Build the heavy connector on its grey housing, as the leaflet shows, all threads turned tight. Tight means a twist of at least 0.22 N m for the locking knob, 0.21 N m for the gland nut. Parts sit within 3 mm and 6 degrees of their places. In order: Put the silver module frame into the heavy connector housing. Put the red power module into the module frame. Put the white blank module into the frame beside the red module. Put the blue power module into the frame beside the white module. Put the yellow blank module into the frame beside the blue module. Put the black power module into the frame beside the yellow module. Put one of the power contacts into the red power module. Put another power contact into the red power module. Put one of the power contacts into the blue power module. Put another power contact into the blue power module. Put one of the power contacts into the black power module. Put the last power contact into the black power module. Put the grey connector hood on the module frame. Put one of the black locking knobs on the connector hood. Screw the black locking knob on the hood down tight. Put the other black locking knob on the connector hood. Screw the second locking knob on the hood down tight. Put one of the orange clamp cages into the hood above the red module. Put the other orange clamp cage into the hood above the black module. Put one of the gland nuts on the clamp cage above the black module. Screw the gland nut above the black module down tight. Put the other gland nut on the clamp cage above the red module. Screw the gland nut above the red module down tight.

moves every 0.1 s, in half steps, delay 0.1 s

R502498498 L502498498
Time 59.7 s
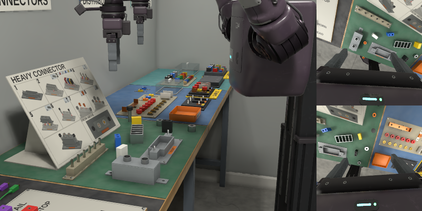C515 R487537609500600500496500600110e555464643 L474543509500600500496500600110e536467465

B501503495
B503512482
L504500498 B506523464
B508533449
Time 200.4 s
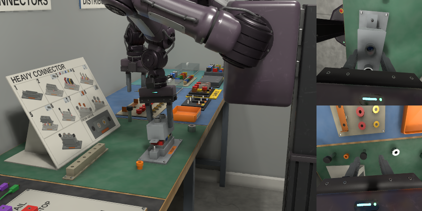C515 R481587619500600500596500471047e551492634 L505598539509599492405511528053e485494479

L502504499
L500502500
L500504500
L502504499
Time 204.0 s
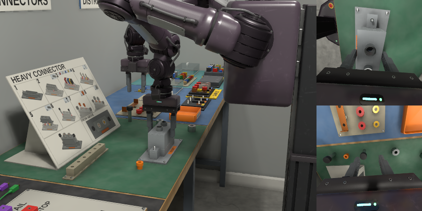C515 R481587619500600500596500472047e550492634 L506604538500600499404500528063e484497479

R496506495500500500495 L501486497
R488514492 L501472497
R480524488 L501460497
R476530488e467530491 L500456494
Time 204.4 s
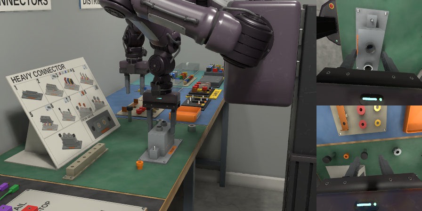C515 R478590618500600500596500472042e547494633 L506599538500600499404500528063e485494477

R479526489e469532492 L490462474500502500500
R486520490 L478470453500504500500
R490512491 L465474432500504500500
R495506493 L457478420500506500500e510484408
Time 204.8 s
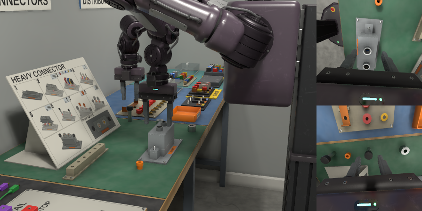C515 R474595616500600500596500472042e543498631 L501591529500600499405500530063e486490464

L455482416502506499500e517490406
L456484418500506500500e520496407
R502498499 L461488425500506500500e521502421
L467490436500506500500
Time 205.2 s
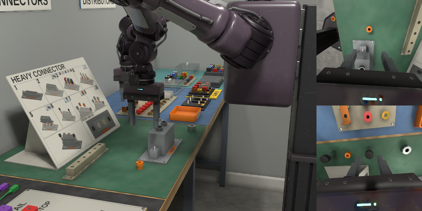C515 R474595616500600500596500471042e542499631 L491588511500600500406500535063e491489443

L474492450
L481494462498502501500
L488496475
L492496486
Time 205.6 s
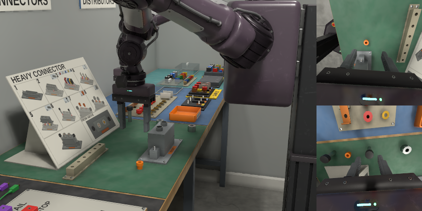C515 R474595616500600500596500472042e542499631 L486587503500600500407500537063e494490434

L498498494500500500500
hold
hold
hold
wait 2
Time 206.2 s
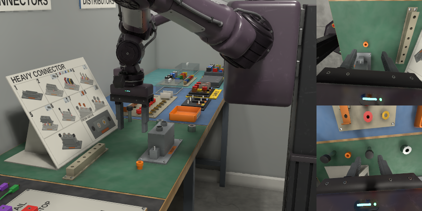C515 R474595616500600500596500472042e542499631 L486587502500600500407500537063e495490434

hold
L503498501
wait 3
R504514499
R504528500e490524502
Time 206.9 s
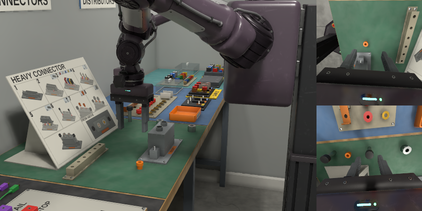C515 R474595616500600500596500472042e542499631 L486587502500600500407500537063e495490434

R503534501500502500500e488534502
R503532501e490530502
R502522499
R502510499
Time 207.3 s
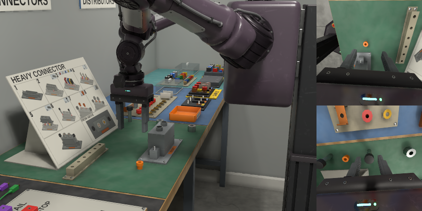C515 R474603616500600500596500471042e541505633 L486587502500600500407500537063e495490434

hold
hold
R504498499500500500460
R502498499500500500460
R502498499500500500460
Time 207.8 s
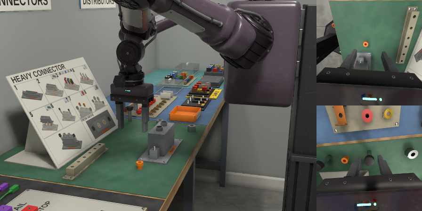C515 R474604616500600500596500471042e541505633 L486587502500600500407500537063e495490434

hold
R503498497500500500467
hold
R502498499
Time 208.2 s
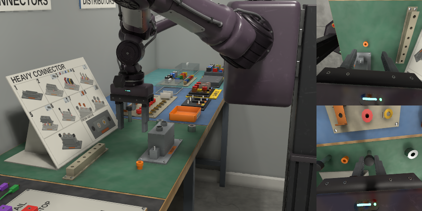C515 R474604616500600500596500471024e541505633 L486587502500600500407500537063e495490434

hold
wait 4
R507488491501494502500
R513478482501488502500
R525474465500476500500
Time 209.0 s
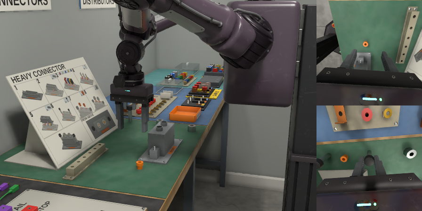C515 R475602615499600500597501474024e542504633 L486587502500600500407500537063e495490434

R537476445501462497500
R547476426502450499500
R553476415500442500500
R556476412499438498500
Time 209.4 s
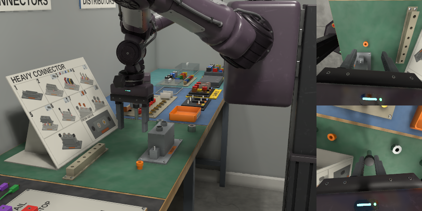C515 R483597602500600501600500505024e544500633 L486587502500600500407500537063e495490434

R556476412499436498500
R556480412499438498500
R556482412497438499500
R558482411498438501500e483474472
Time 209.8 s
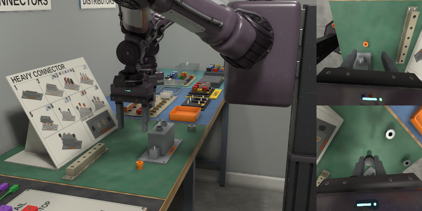C515 R495593583500600501586499551024e544495631 L486587502500600500407500537063e495490434

R557482414500440500500
R552486422500444500500
R543492432499452498500
R533496447499464498500
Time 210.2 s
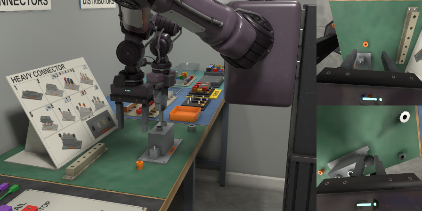C515 R507590565500600501555500584024e540490625 L486587502500600500407500537063e495490434

R527498460500472500500
R519502476498482501500
R510502488498490501500
R507502495
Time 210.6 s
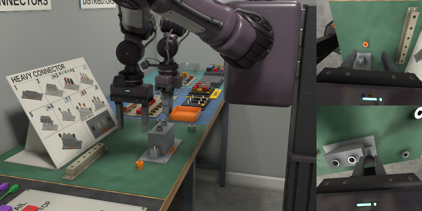C515 R512590557500600500538500593024e536488619 L486587502500600500407500537063e495490434

hold
hold
hold
R501504502
R501510502
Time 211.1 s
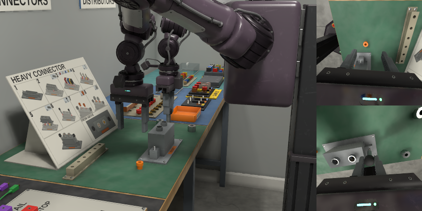C515 R512591557500600500538500593024e535489619 L486587502500600500407500537063e495490434

R501512502
R501510502
R503508501
hold
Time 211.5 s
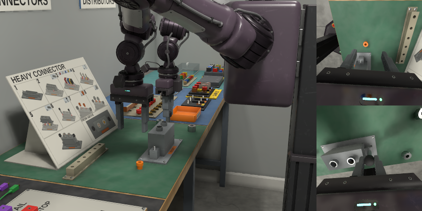C515 R511593557500600500538500593024e534490619 L486587502500600500407500537063e495490434

R503502501
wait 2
R502498499
hold
R502504499
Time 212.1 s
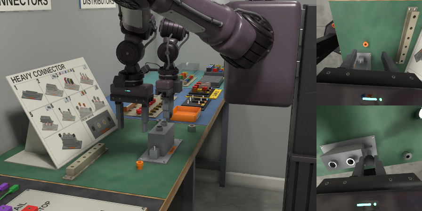C515 R512593557500600500538500593024e534490619 L486587502500600500407500537063e495490434

R503508501500508500500
R503506501500550500500
R502502499500594500500
R502502499500612500500e497516508
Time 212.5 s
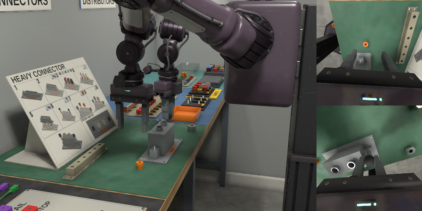C515 R512594557500600500560500580024e533492619 L486587502500600500407500537063e495490434

R502502499500616500500
R502502499500618500500
R502502499500618500500 L502498499
R502502499501618502500e496516506
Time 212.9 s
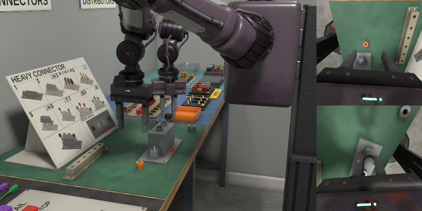C515 R512595557500600500600500505024e533496621 L486587502500600500407500537063e495490434

R502502499501618502500e497500499
R502502499500618500500e499492496
R502502499501616502500
R502502499501616502500e496510501
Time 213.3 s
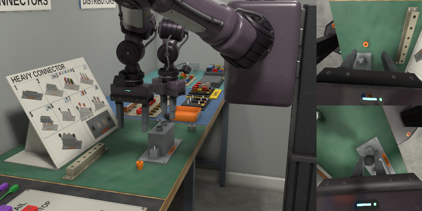C515 R512595557500600500567500425024e533497621 L486587502500600500407500537063e495490434

R502502499500618500500e500492496
R502500499500618500500
R502502499501618502500
R502502499501616502500e497498497
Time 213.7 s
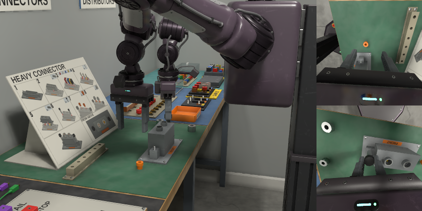C515 R512595557500600501484501401024e532497621 L486587502500600500407500537063e495490434

R500502500500616500500e500488494
R500500500500616500500
R502500499500616500500e497516503
R502500499500616500500e499494496
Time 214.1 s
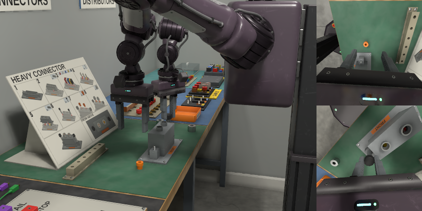C515 R512595557501600500414501450024e532497621 L486587502500600500407500537063e495490434

R502500499500616500500e500490496
R502502499500616500500
R502502499500618500500e499510503
R502500499500618500500e499496496
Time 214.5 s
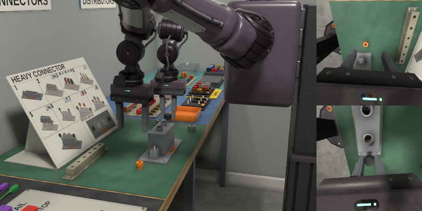C515 R512595557500600500406500535024e532498622 L486587502500600500407500537063e495490434

R502500499500616500500
R502500499500616500500e499510503
R502502499500608500510
R502502499500566500509
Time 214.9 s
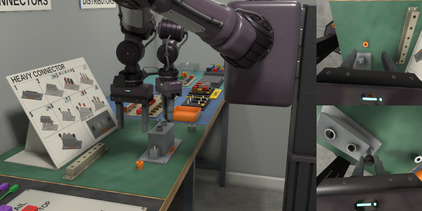C515 R512595557500600500468500595024e532498622 L486587502500600500407500537063e495490434

R502500499500524500500
hold
hold
R503500501
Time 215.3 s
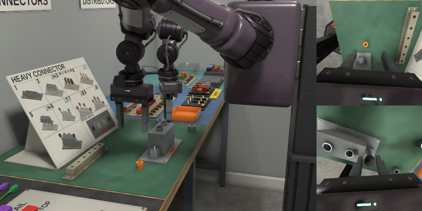C515 R511595557500600500488500599033e532500622 L486587502500600500407500537063e495490434

hold
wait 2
R502498499500454500500
R502496499500406500500e500486494
R503496501500392500500
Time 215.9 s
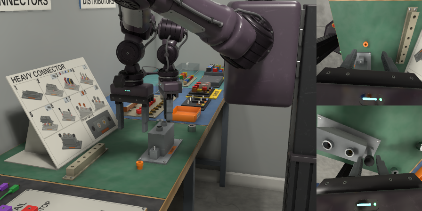C515 R512595557500600500473500596033e532499622 L486587502500600500407500537063e495490434

R504498500500392500500e501482491
R504500499500390500500
R502500499501390502500e501482491
R503500501500392500500
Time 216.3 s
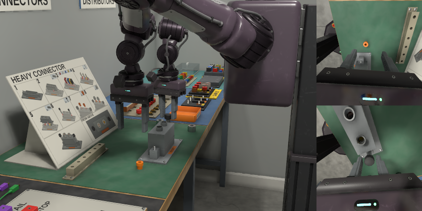C515 R512595557501600500411500545033e533495621 L486587502500600500407500537063e495490434

R501498502500392500500e503480492
R502498499500392500500
R502498499500390500500
R503500501500390500500e503482490
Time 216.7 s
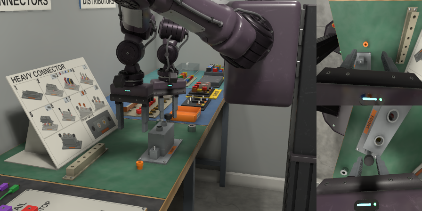C515 R512595557500600500406500465033e533491619 L486587502500600500407500537063e495490434

R501498502498392501500
R503498501498392501500e506480489
R502498499500392500500
R504500499500390500500
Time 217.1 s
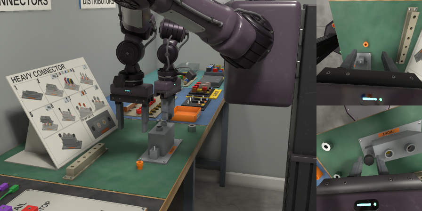C515 R512595557500600500473500404033e534486616 L486587502500600500407500537063e495490434

R503500501500390500500e504482488
R503498501500392500500
R503498501500392500500
R503500501500390500500e502480484
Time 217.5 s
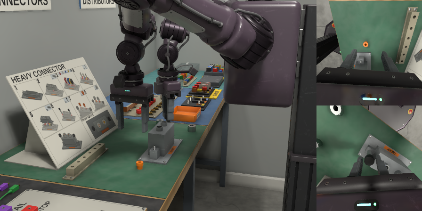C515 R512595557500600500544500410033e535483614 L486587502500600500407500537063e495490434

R502500499500392500500
R502498499500392500500
R503498501500392500500e506480483
R503498501498392501500
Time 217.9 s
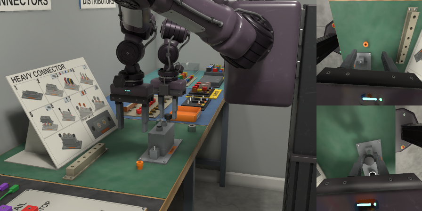C515 R512595557500600501596500472033e536478610 L486587502500600500407500537063e495490434

R503500501499390498500
R503500501500390500500
R502498499500392500500e500496496
R502498499500392500500
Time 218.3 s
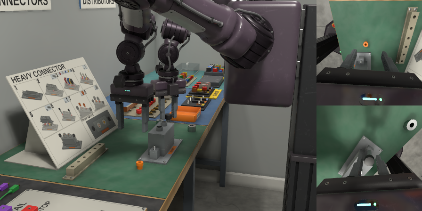C515 R512595557500600500579500561033e537474607 L486587502500600500407500537063e495490434

R502500499500398500467
R503500501500436500500
hold
hold
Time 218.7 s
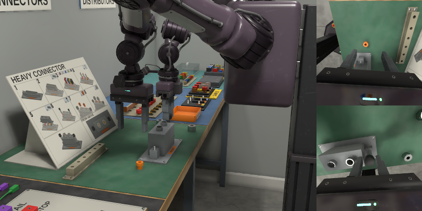C515 R512595557500600500533500594033e538473605 L486587502500600500407500537063e495490434

hold
hold
R502498499500500500500
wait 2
R502498499500546500500
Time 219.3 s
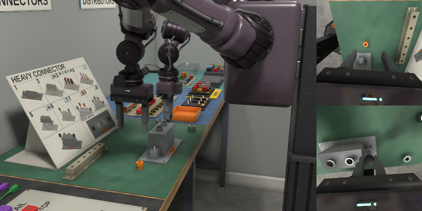C515 R512595557500600500532500595024e538473605 L486587502500600500407500537063e495490434

R502498499500592500500
R502498499500608500500e493520520
R502498499500610500500
R502498499500610500500
